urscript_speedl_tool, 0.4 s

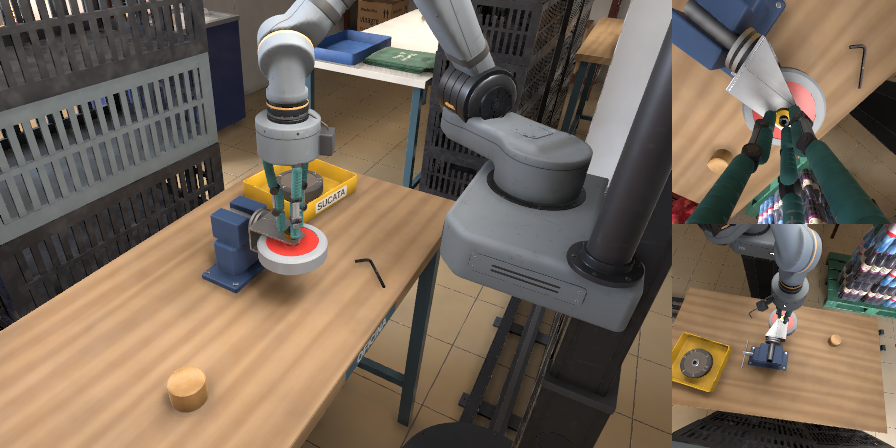R -66 480 719, 0 100 0, 61 0 79, 21. Base. Camera 649, 1 55 83, 100 -2 0

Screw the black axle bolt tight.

speedl(in_tool([0.000, -0.001, -0.002, 0.00, 0.00, -1.13]), a=5)
rq_move(243)
set_base([0.000, 0.000, 0.000])
